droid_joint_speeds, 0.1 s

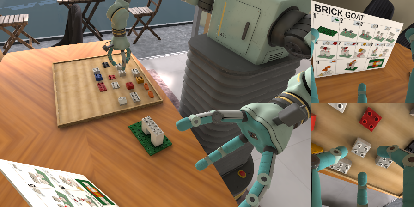R joints 106 64 -125 114 -115 81 -60, 417 -363 811, 0 0 -100, -9 -100 0, 56, tips 0 -36 147, 31 18 147, -31 18 147. L joints -37 98 38 130 -161 54 23, 539 398 1049, 92 -2 -39, 30 -57 76, 142, tips 0 82 147, 71 -41 147, -71 -41 147. Torso joints 286. Base. Camera 718 524 1345, -38 -66 -65, -88 47 4

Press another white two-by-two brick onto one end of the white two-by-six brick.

[-0.02, -0.04, 0.02, 0.02, -0.01, -0.01, 0.07, 0.61, 0.000, 0.000, 0.000, 0.000, 0.000, 0.000, 0.000, 0.000, 0.000, 0.00, 0.00, 0.00, 0.00, 0.00, 0.00, 0.00, 0.00, 0.000, 0.000, 0.000, 0.000, 0.000, 0.000, 0.000, 0.000, 0.000, 0.000, 0.000, 0.000, 0.00]
